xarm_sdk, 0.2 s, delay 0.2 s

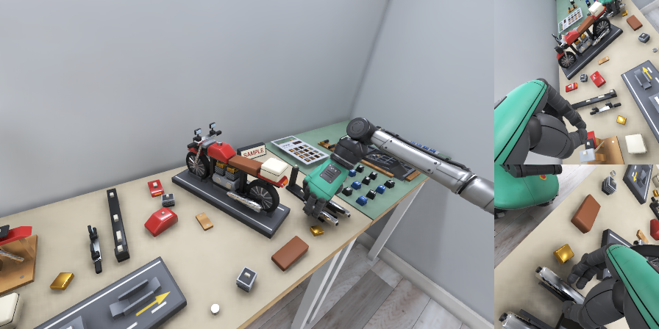R 571 -339 29, 21 -12 -97, -41 89 -20, 23, tips 15 27 125, 24 65 125, 6 66 126, -10 41 61, -22 40 55. L 469 300 293, -1 0 -100, -57 82 0, 0, tips 15 -39 123, 18 -50 125, 6 -44 68, -10 -41 61, -22 -41 55. Base. Camera 218 -24 424, 81 -24 -54, -24 -97 7
right.set_servo_cartesian([571.4, -338.5, 28.5, -168.5, 8.0, -153.8])
right.set_gripper_position(206)
right.move_thumb(14.9, 27.5, 124.6)
right.move_index(23.9, 65.5, 125.1)
right.move_middle(6.2, 66.0, 125.7)
right.move_ring(-10.0, 41.2, 60.9)
right.move_little(-21.6, 39.7, 54.6)
left.set_servo_cartesian([469.3, 299.8, 293.4, 179.8, -0.3, -145.0])
left.set_gripper_position(0)
left.move_thumb(14.6, -38.9, 123.4)
left.move_index(17.5, -50.4, 125.3)
left.move_middle(6.5, -44.3, 67.9)
left.move_ring(-9.6, -41.1, 61.0)
left.move_little(-21.5, -40.6, 55.2)
base.move(0.0, 0.0, 0.0)

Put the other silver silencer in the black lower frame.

right.set_servo_cartesian([567.5, -343.0, 46.0, -174.8, 2.3, -155.9])
right.set_gripper_position(110)
right.move_thumb(14.9, 33.7, 124.6)
right.move_index(23.9, 60.9, 125.8)
right.move_middle(6.6, 59.7, 125.7)
right.move_ring(-10.0, 40.5, 65.5)
right.move_little(-21.4, 39.2, 59.6)
left.move_thumb(14.6, -41.1, 122.7)
left.move_index(17.9, -47.0, 124.1)
left.move_ring(-9.6, -41.3, 61.0)
left.move_little(-21.3, -40.6, 55.2)
